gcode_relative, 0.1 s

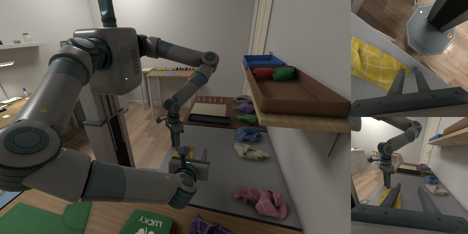R 500 -232 936, 0 96 -26, 100 0 0, 60. L 343 -19 773, 2 -2 -100, -71 70 -3, 33. Camera 591 -769 1377, -27 85 -46, 96 28 -5

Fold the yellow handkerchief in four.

T1 G91 G1 X0.0 Y-0.1 Z0.0
T2 G91 G1 X0.0 Y0.0 Z0.0 A0.0 B0.0 C0.0 S33.0
